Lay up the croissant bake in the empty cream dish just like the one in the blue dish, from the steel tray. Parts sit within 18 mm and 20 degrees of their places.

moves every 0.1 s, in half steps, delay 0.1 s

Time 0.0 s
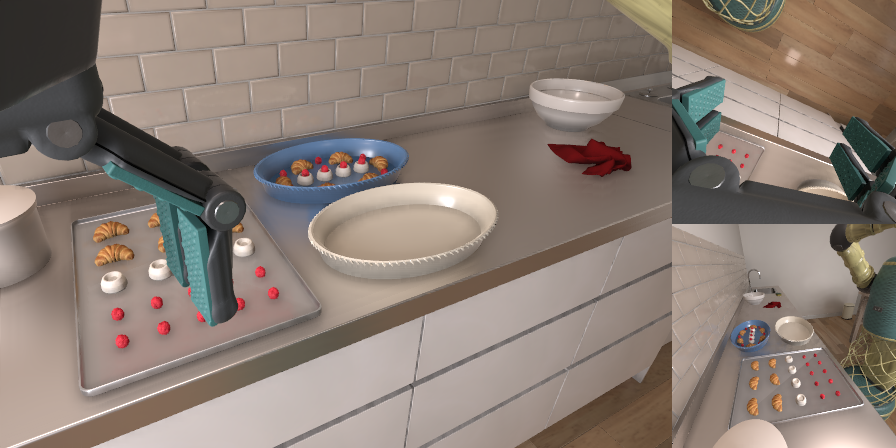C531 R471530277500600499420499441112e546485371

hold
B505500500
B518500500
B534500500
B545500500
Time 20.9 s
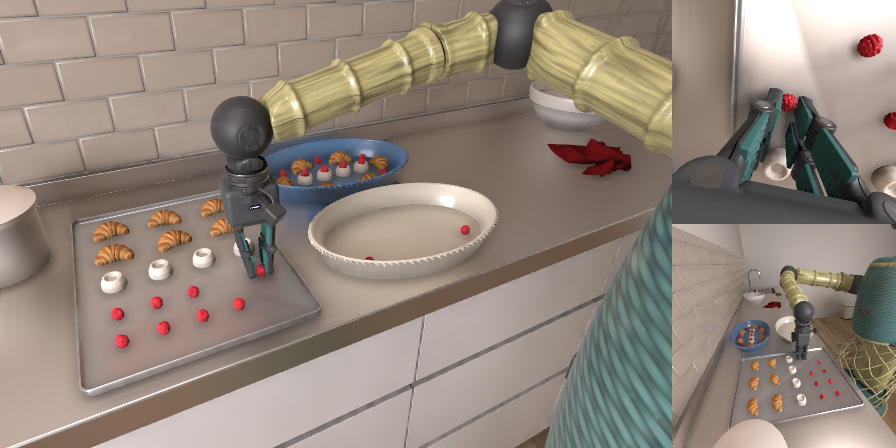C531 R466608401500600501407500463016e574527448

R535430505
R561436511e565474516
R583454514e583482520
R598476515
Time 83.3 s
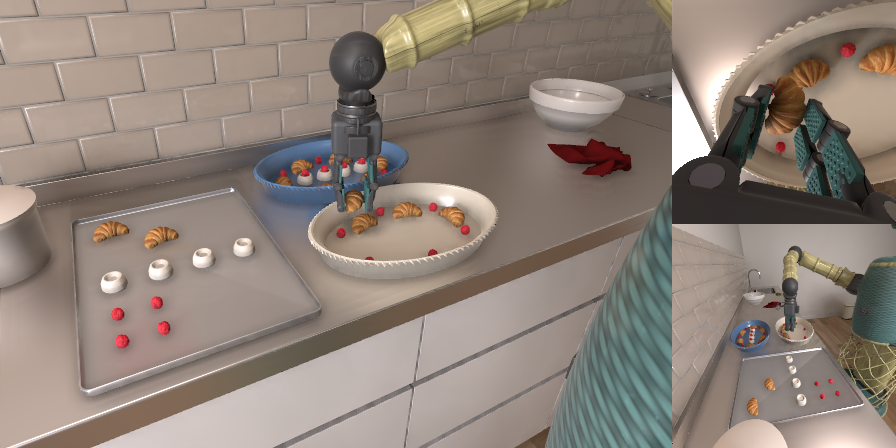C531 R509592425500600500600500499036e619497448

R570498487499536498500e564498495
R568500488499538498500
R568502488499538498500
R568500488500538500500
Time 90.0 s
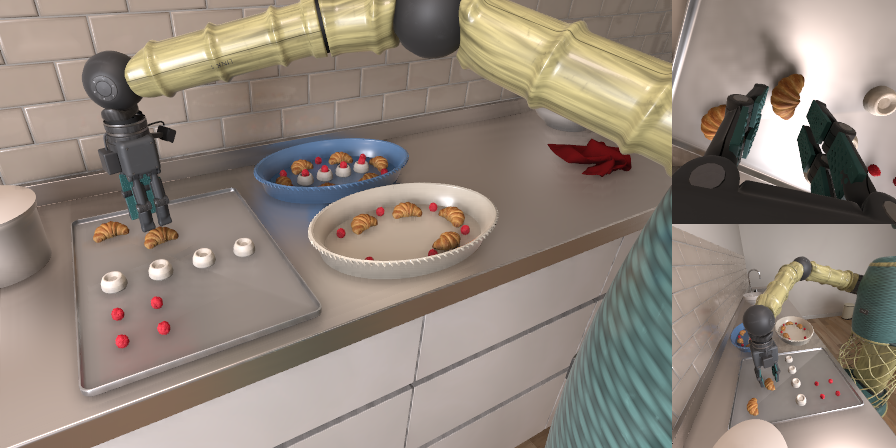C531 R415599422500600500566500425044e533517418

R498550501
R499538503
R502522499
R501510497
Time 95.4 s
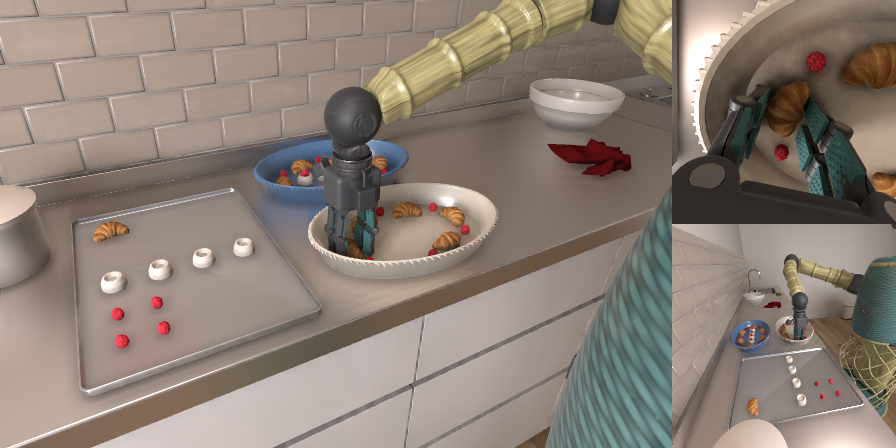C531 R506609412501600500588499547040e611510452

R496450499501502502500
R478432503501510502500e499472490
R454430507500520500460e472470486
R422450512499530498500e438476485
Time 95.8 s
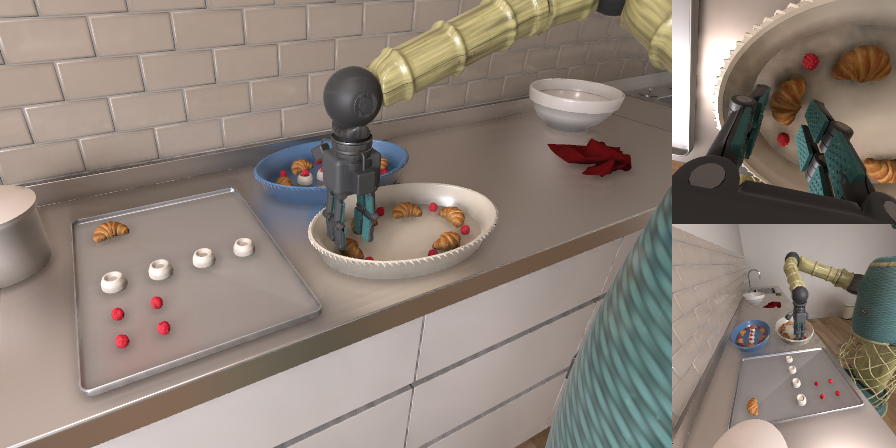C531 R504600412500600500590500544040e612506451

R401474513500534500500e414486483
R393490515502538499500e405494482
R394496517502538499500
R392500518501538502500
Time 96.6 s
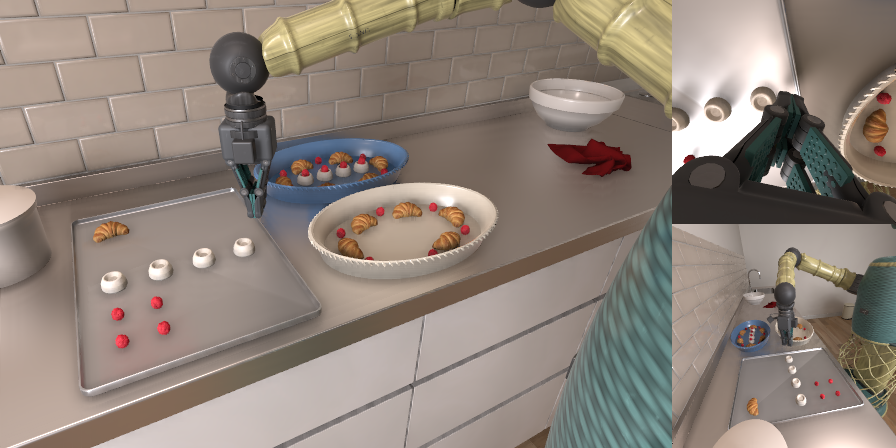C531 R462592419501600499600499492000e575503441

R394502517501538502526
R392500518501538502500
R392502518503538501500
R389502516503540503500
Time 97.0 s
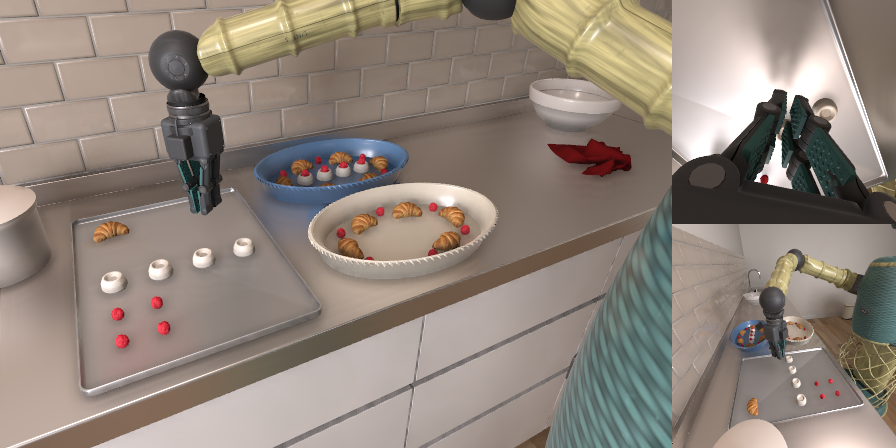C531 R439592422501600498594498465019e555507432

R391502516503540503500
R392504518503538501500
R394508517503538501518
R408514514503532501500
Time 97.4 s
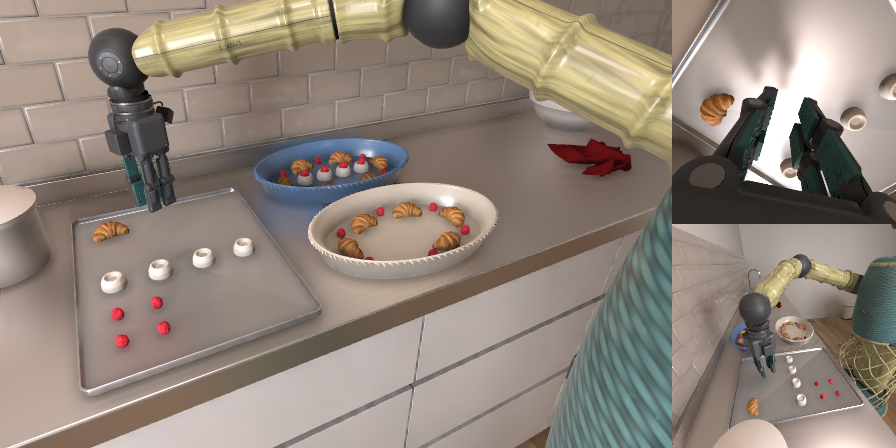C531 R415592425501600498580498439026e533516418

R425516511503528501500
R438518510503524501500
R450526508503522501500
R466530505504516501500
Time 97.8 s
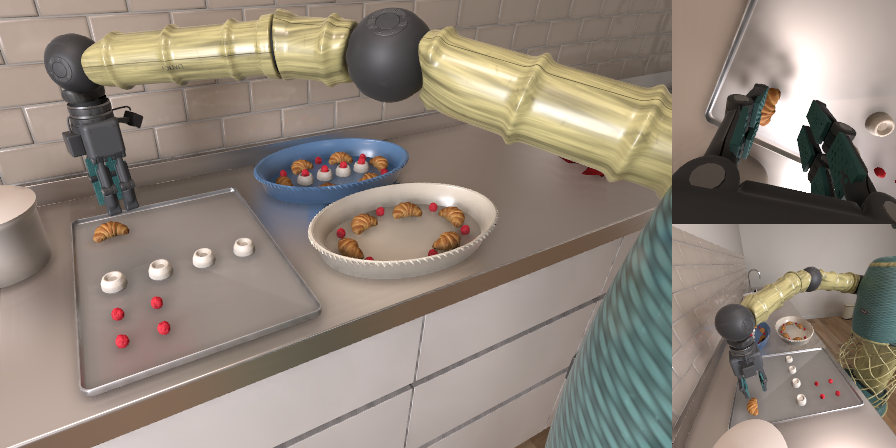C531 R398595428501600498564498424044e515530400

R482520504504510501500
hold
hold
hold
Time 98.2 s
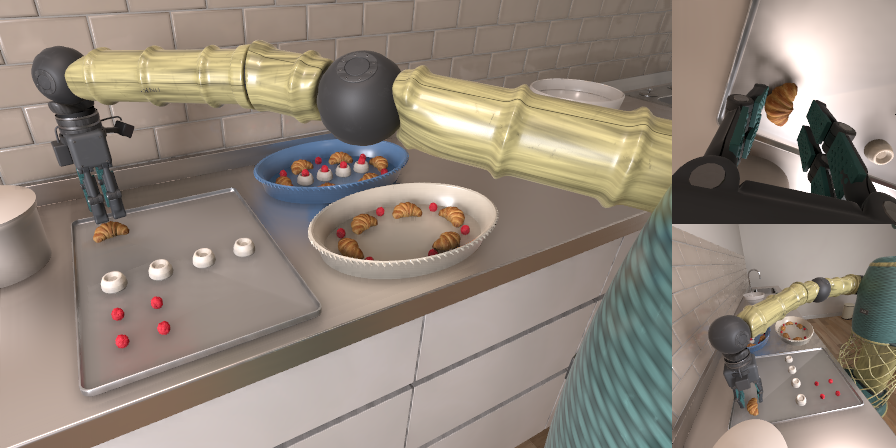C531 R393599428500600499558499418044e508539391

R500502500
hold
R501514504
R498534507500498500500
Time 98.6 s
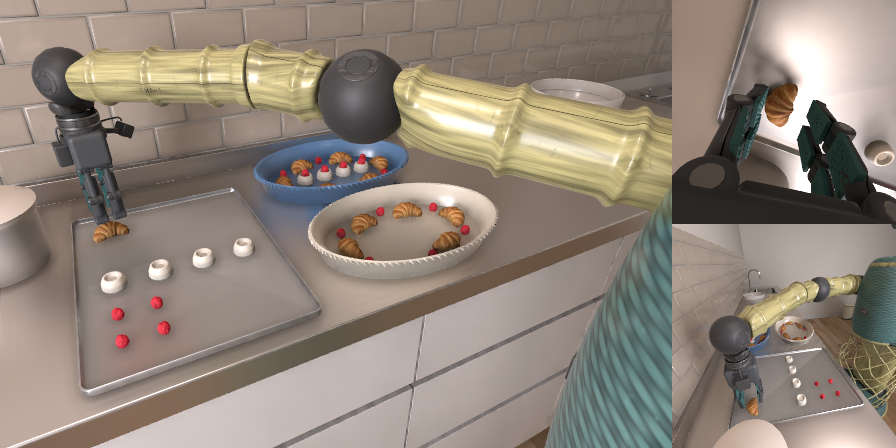C531 R393599428500600500558500419044e508539391

R496548508
R497546503
R500530500
R502514499
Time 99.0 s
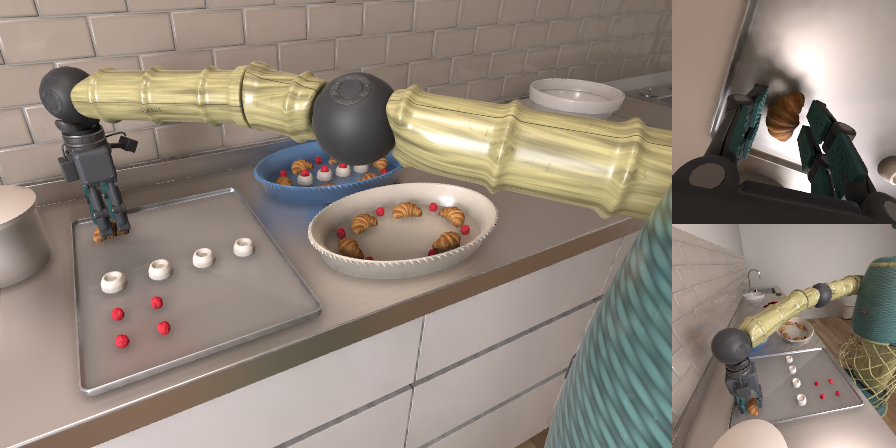C531 R393608429500600499559499419044e506546388

hold
hold
R500500500500500500492
hold
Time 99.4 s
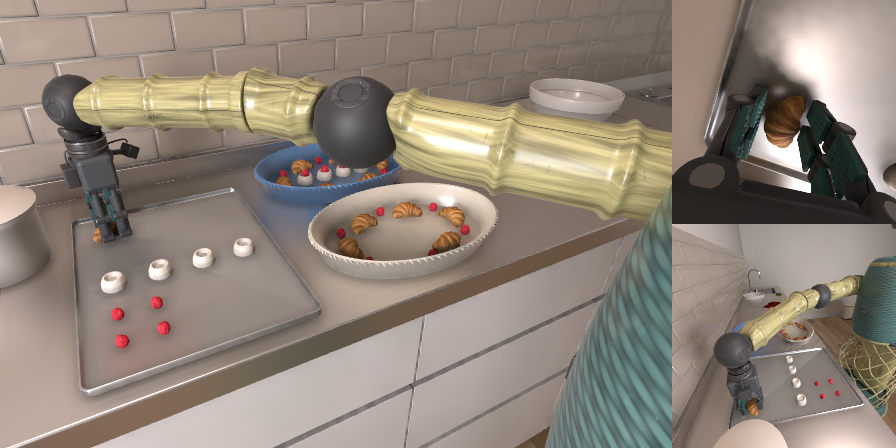C531 R393610429500600500559500419044e506546389

hold
hold
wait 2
R500498500
hold
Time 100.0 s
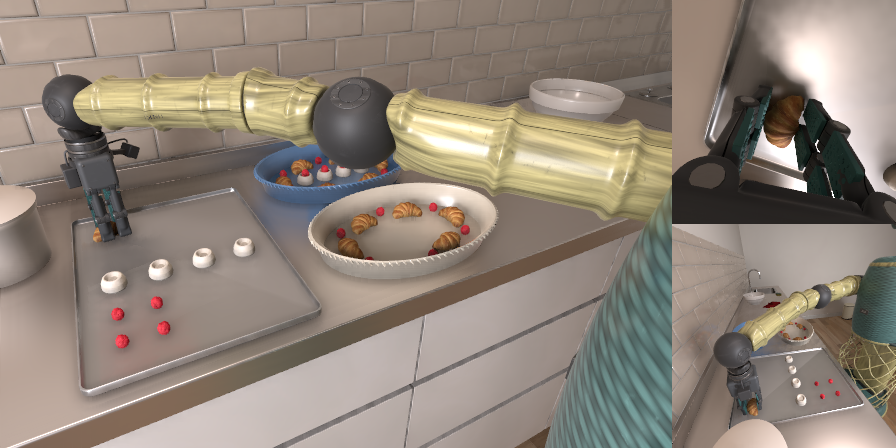C531 R393610429500600500559500419036e506546389

hold
hold
R500498500
hold
R500496500
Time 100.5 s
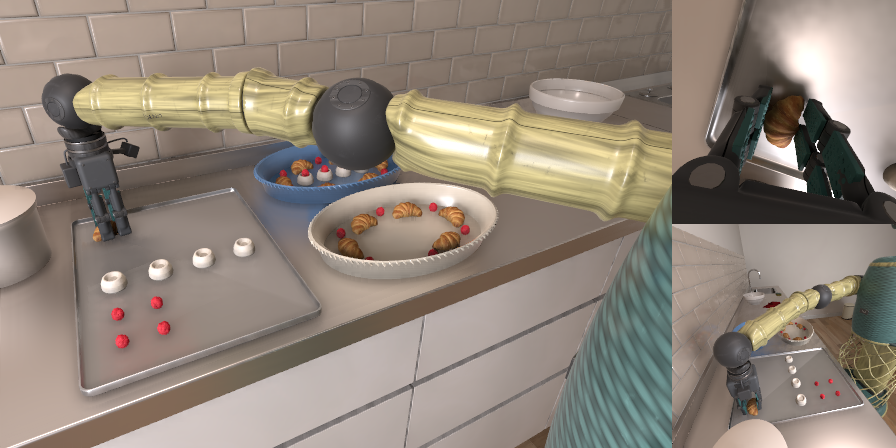C531 R393609430500600500559500419036e506547388

R502480499
R502458499500498500500
R510444499501488502500
R522442497500476500500
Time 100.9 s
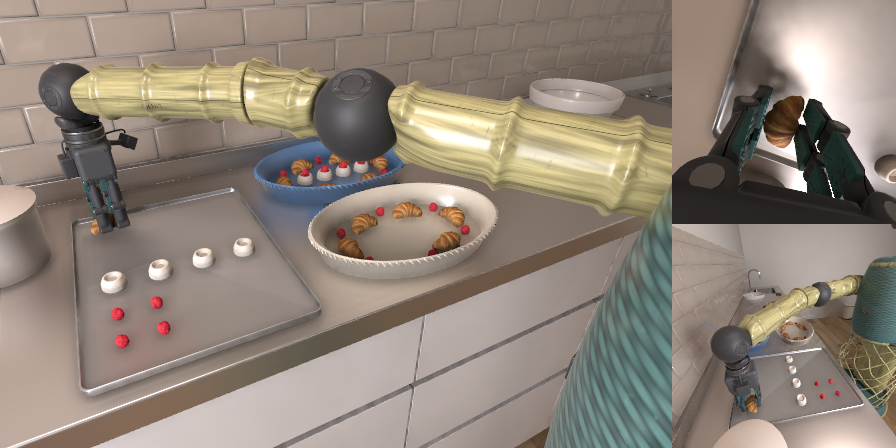C531 R393604429500600500560500420036e506544389

R541450497498466501500
R554462490498462501500
R564472489498460501500
R568482488497460499500
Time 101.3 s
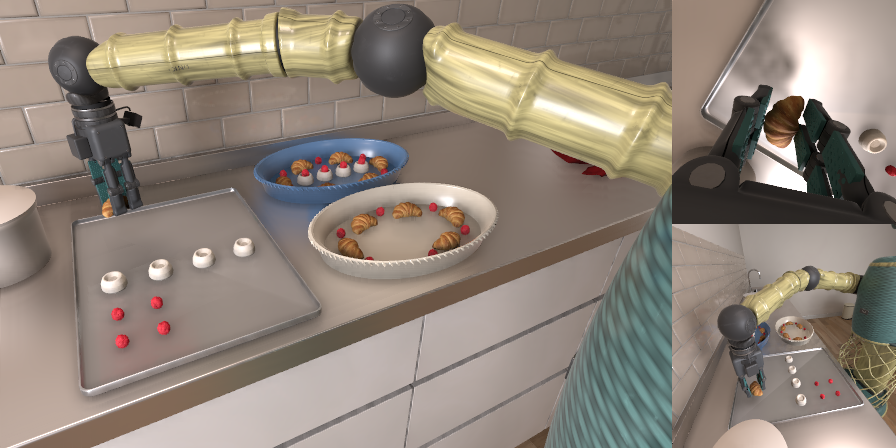C531 R402594428500600500578500437036e519527405

R570490487497460499500
R570494487497460499500
R570496487497460499500
R570498487497462499500
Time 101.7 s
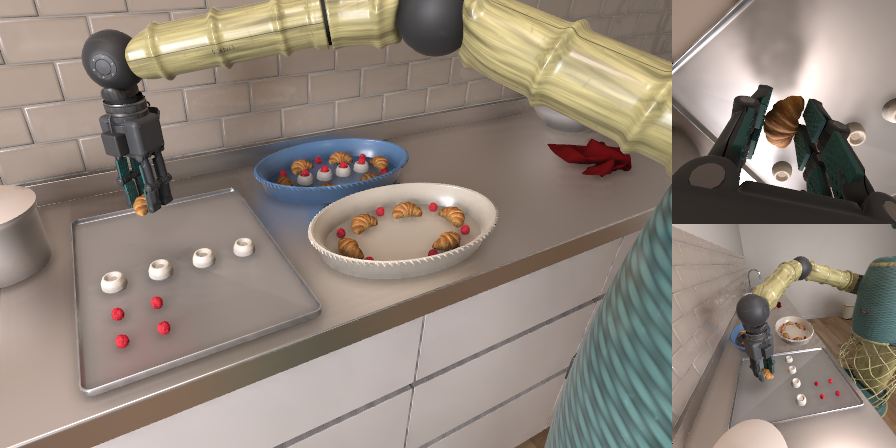C531 R417592426500600500593500463036e534516419

R570500487497462499500
R570500489499460498500
R570500489499460498500
R570500487497462499500
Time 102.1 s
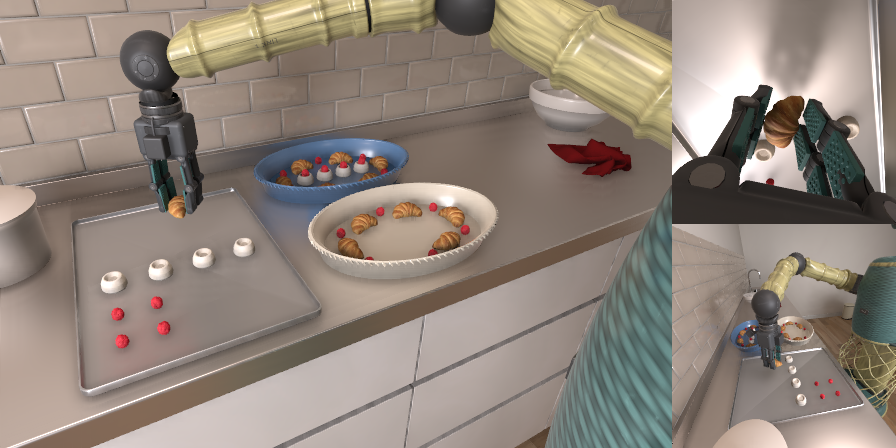C531 R432592423500600500600500491036e548511429

R570500487497460499500
R568500488497460499500
R567500486499462498500
R570500487500462500500
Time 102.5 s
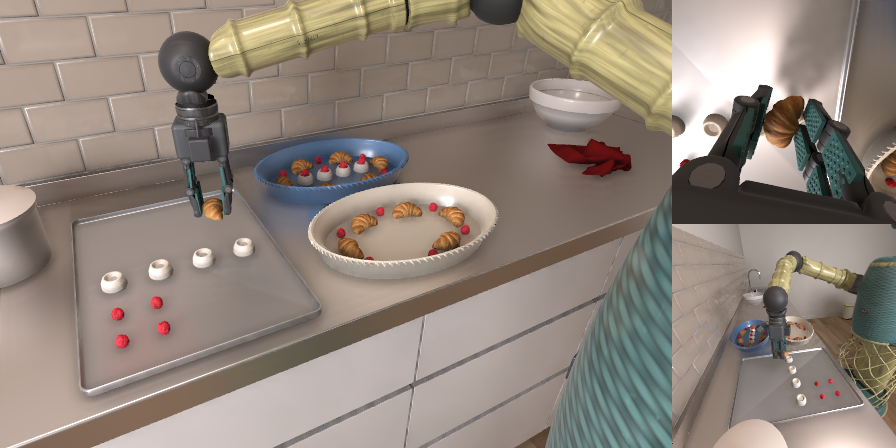C531 R447592421500600500598500520036e561508436

R568500488498462501500
R570500489497460499500
R568500488499460498500
R567500486499462498500
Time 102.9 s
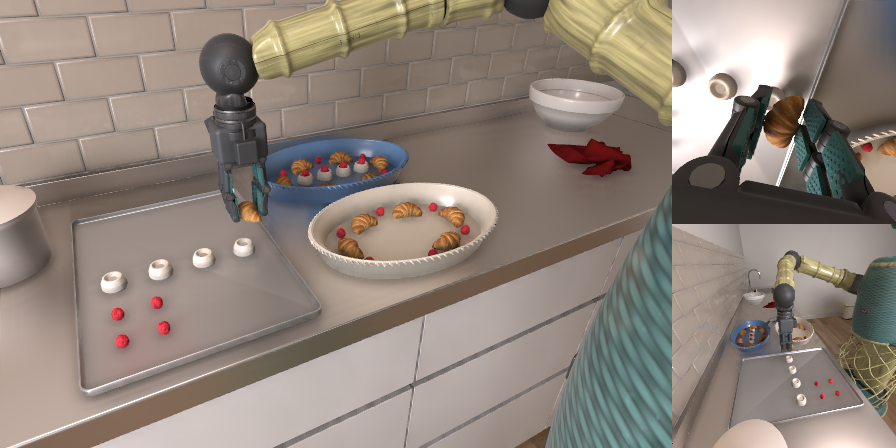C531 R462592418499600500588500547036e575507442

R568500488499462498500
R568500490499462498500
R568500488499462498500
R569500485499462498500
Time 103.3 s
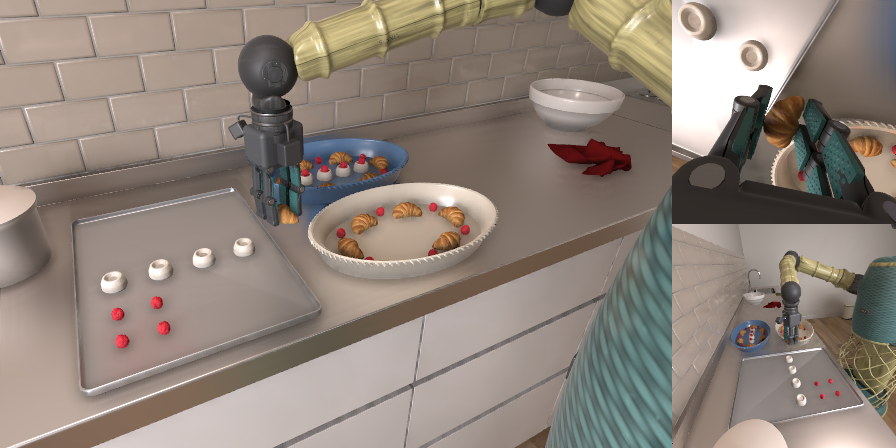C531 R476592416500600500571500570036e587506446

R568498488499462498500e561510517
R568498488499462498500
R568500488497462499500
R568500488497460499500
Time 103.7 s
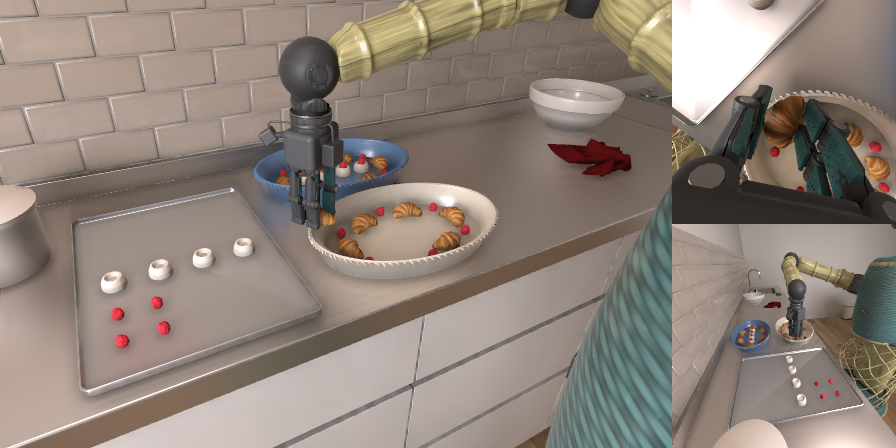C531 R491592413500600501548500588036e601507450

R568500488499460498500
R567502486499462498500
R567502486499462498500
R568502488499462498500
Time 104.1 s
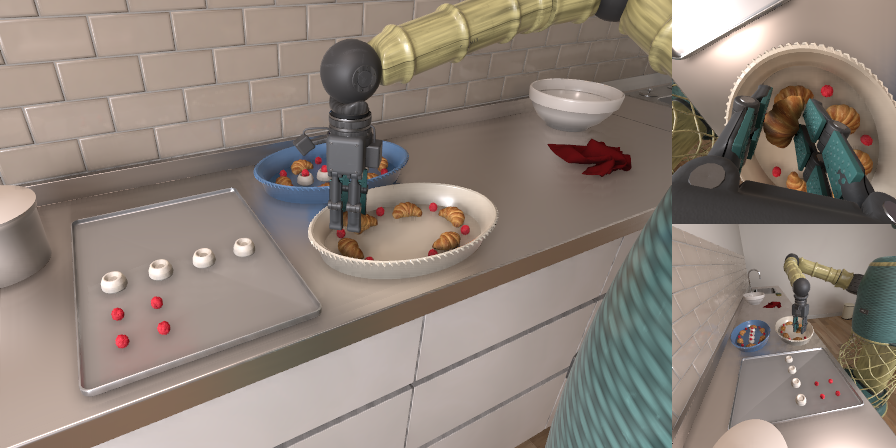C531 R506593410500600500521500598036e614509452

R570506487499462498500e565518505
R568510488499462498500
R559514488499464498500
R545518491500470500500
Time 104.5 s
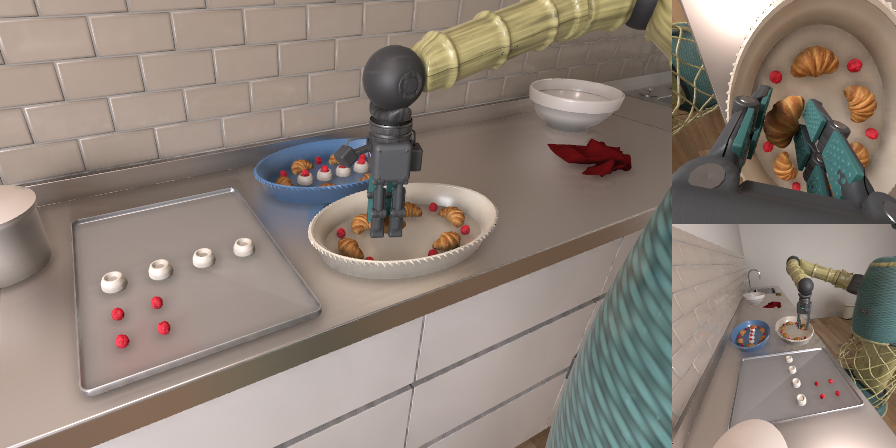C531 R521594408500600501492499600036e628512453

R529518492500478500500
R513510496
R503502501499498498500
hold
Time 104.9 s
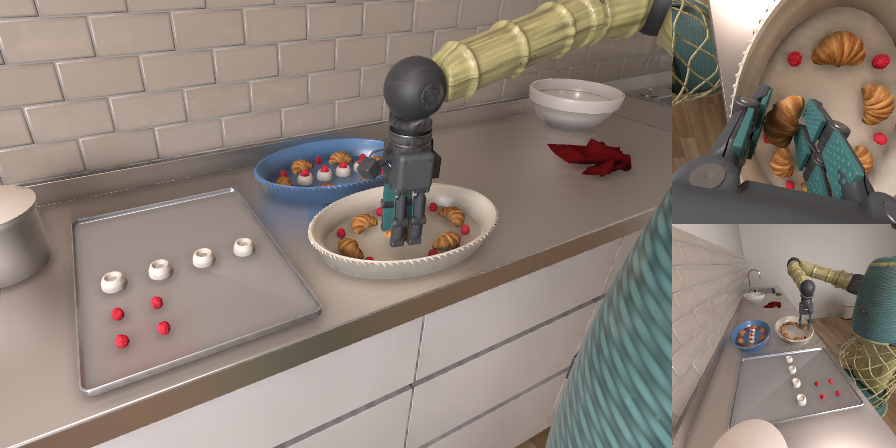C531 R526597407500600501479499598036e634514453

hold
R499526498
R497550499
R497556499
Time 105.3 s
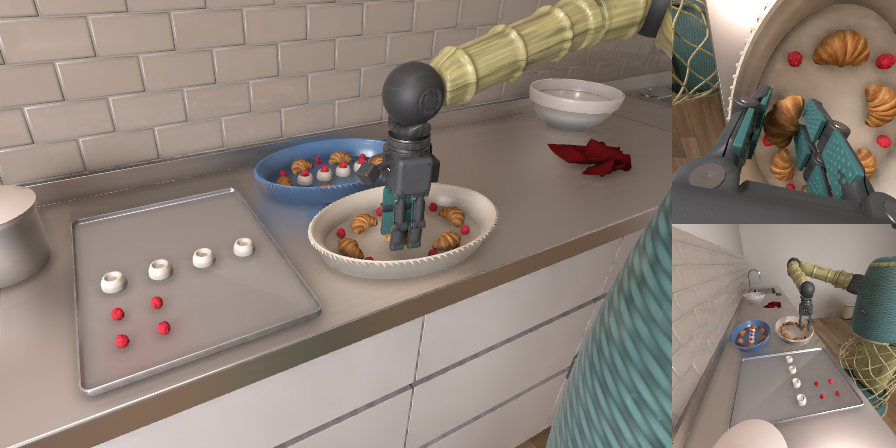C531 R526601407500600500479500598036e634515453

R500546500e494528508
R501528497
R499510498500500500504
hold
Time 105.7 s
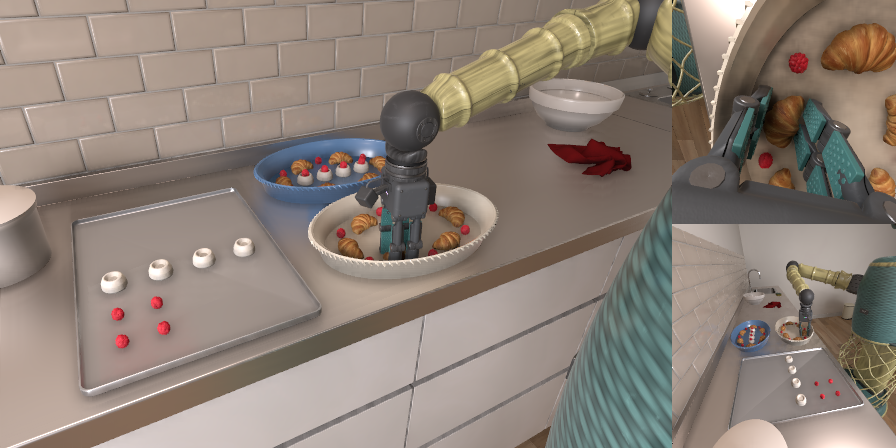C531 R526609407500600500479500598036e632520455

R500496500
R500474500
R496450499
R475432496
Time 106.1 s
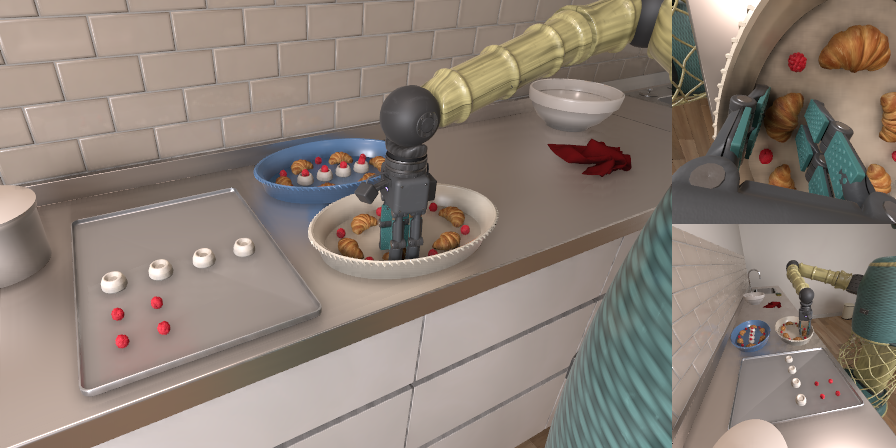C531 R526605407500600500479500598040e632519455

R451432491500500500460
R422450488e425476496
R403476487
R389490485
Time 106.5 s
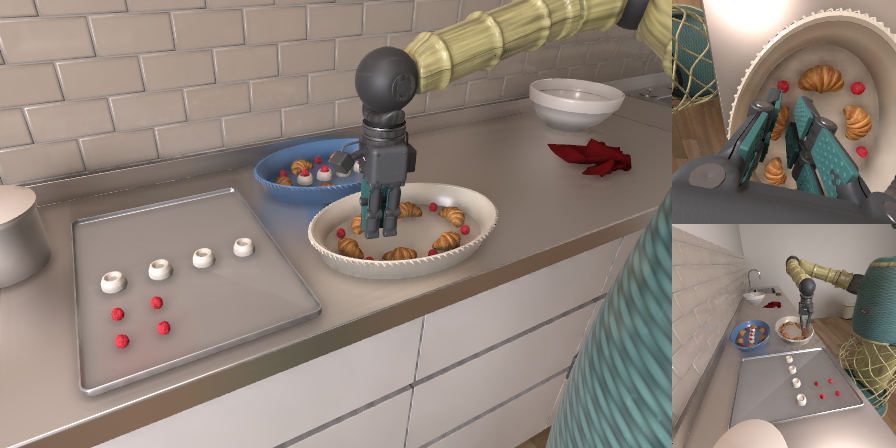C531 R514593405500600500479500598004e624512453

R389496483
R390498482
R391500484
R392502486e398508480
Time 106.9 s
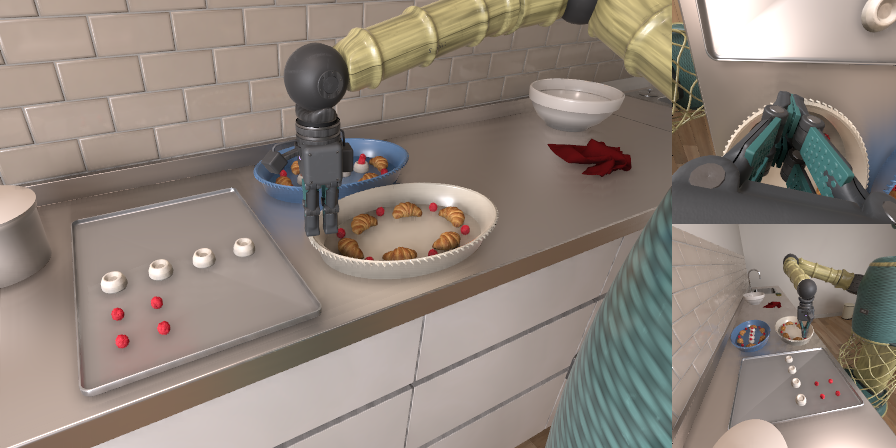C531 R490592402501600500479500598000e600510450

R389500485e399512477
R389500485e402512472
R391500484501500502526
R391502484
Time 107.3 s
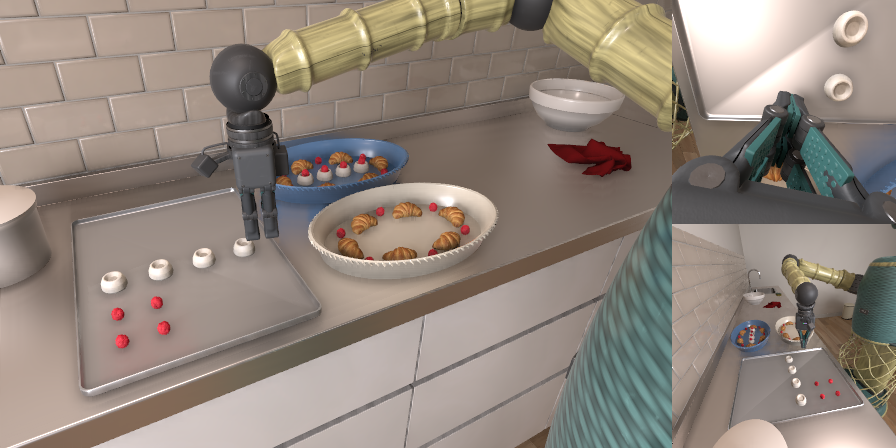C531 R466592398501600500479500598000e577511445

R391502484
R389502485
R392502486
R392504486
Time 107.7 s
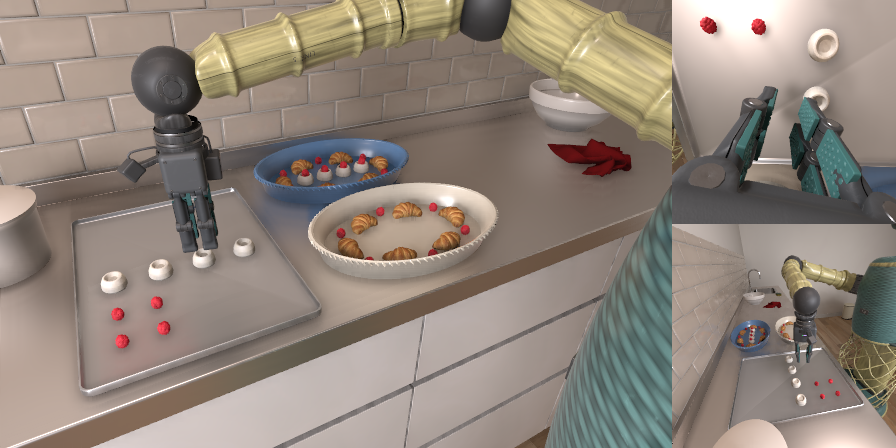C531 R443592394501600500479501598026e557514436

R392508486501500502521
R394516485
R403522487
R432528492
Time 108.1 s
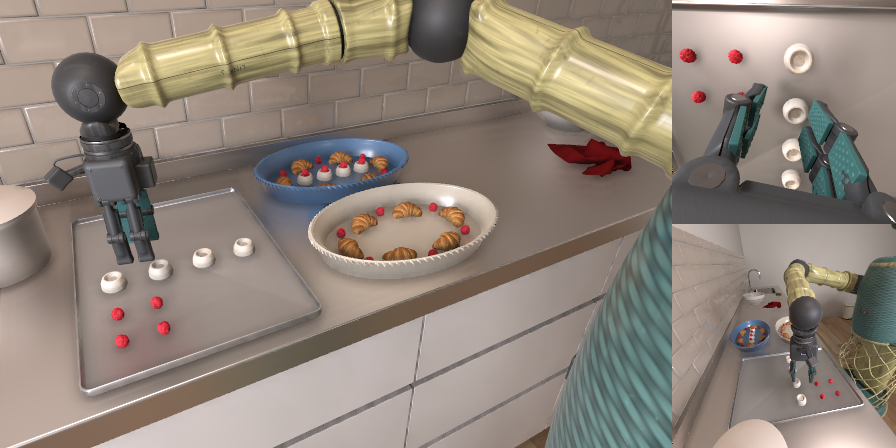C531 R420595391502600499479501598047e537519423

R461530496
R485520501
R496508501
hold
